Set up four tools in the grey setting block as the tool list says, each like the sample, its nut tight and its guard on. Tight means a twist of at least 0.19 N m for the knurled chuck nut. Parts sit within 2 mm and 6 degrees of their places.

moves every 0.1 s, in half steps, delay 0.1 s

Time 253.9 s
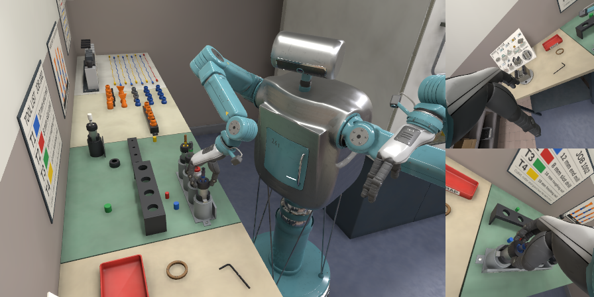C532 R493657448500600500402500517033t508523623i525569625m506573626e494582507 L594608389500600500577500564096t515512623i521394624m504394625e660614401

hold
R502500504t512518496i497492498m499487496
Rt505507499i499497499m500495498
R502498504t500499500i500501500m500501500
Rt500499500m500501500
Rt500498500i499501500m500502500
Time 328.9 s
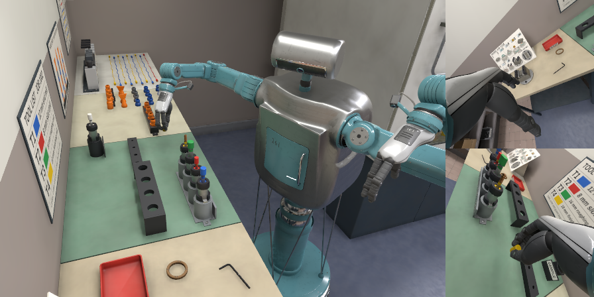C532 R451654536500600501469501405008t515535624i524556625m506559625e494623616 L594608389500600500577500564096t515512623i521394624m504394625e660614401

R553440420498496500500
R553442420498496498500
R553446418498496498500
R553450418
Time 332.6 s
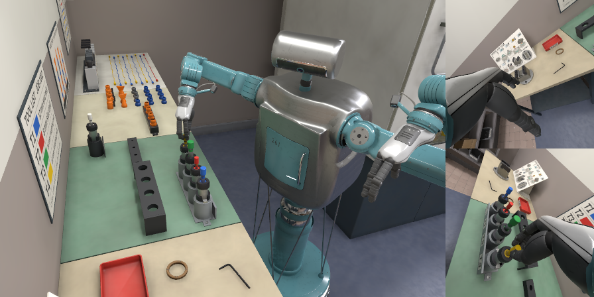C532 R475645501500600500474500403010t515533624i524557626m506560626e475611596 L594608389500600500577500564096t515512623i521394624m504394625e660614401

Rt500498500i500503500m500503500
Rt500497500i500503500m500503500
Rt500494500i500508500m500506500
Rt500496500
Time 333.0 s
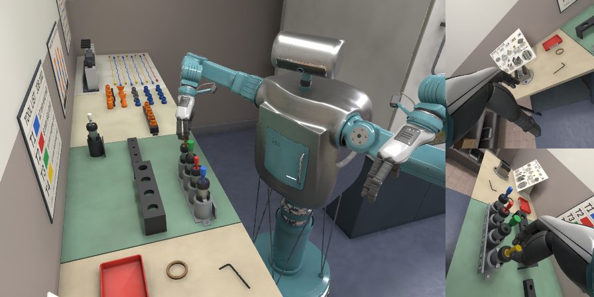C532 R475645501500600500474500403020t515529624i524563626m507565625e475611596 L594608389500600500577500564096t515512623i521394624m504394625e660614401

Rt500497500m500503500
hold
R500494500t500496500i500504500m500503500
R500484500t500491500i500509500m500509500
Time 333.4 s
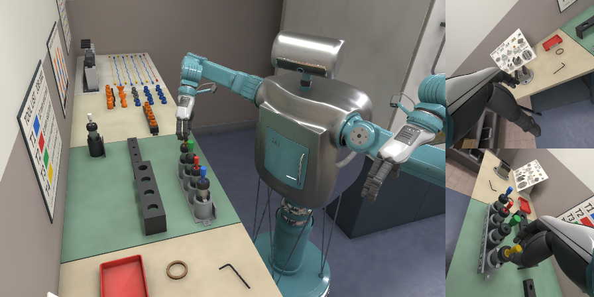C532 R474644501500600500474500403028t515525624i524568626m507568625e475611596 L594608389500600500577500564096t515512623i521394624m504394625e660614401

R500464502t500486500i500514500m500514500
R498440504t500485500i500514500m500514500
R495428516t500490500
R493426534
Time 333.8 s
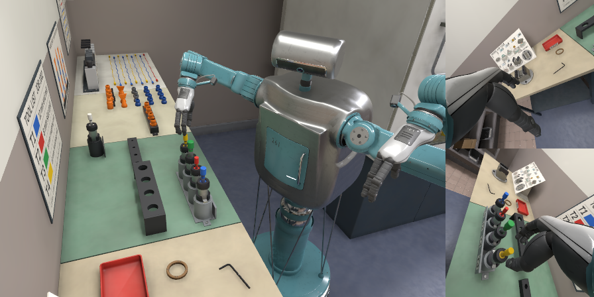C532 R474632503500600500474500403058t515510624i524583626m507583625e475608595 L594608389500600500577500564096t515512623i521394624m504394625e660614401

R486434555
R479446577
R474460587
R476474585
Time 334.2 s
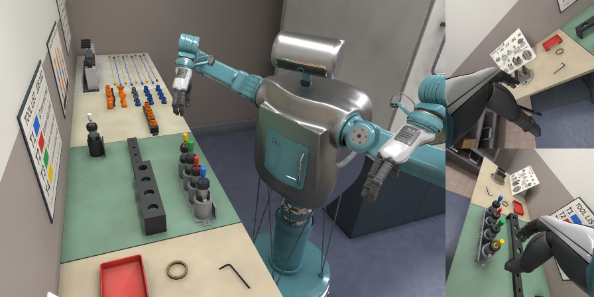C532 R470622517500600500474499403059t515510624i524584626m507584625e481610603 L594608389500600500577500564096t515512623i521394624m504394625e660614401

R481486569
R486496547
R493500526
R498500510
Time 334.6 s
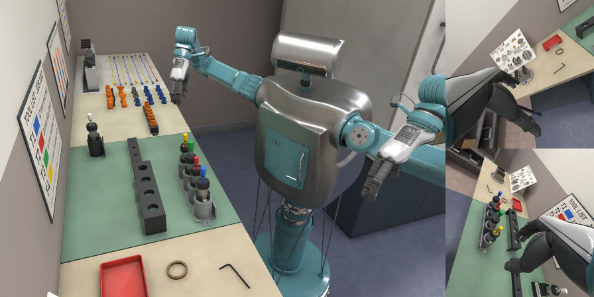C532 R467620528500600500474500403059t515510624i524584626m507584625e485614608 L594608389500600500577500564096t515512623i521394624m504394625e660614401

R500500502
hold
hold
hold
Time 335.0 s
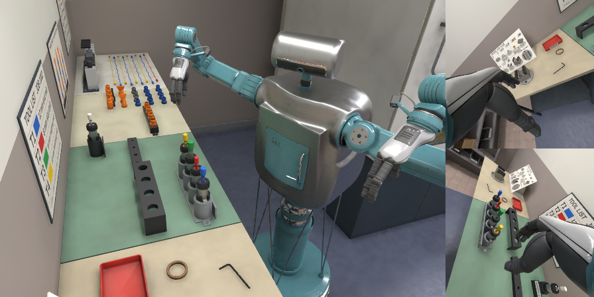C532 R467620528500600500474500403059t515510624i524584626m507584625e485614608 L594608389500600500577500564096t515512623i521394624m504394625e660614401

hold
hold
hold
hold
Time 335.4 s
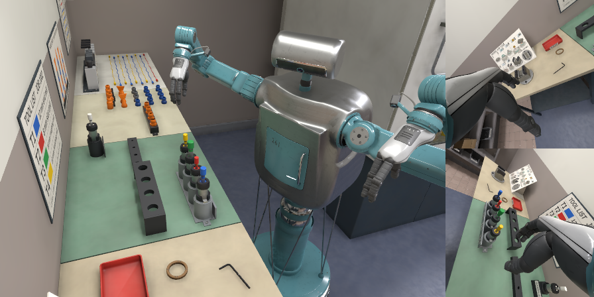C532 R467620528500600500474500403059t515510624i524584626m507584625e485614608 L594608389500600500577500564096t515512623i521394624m504394625e660614401

done
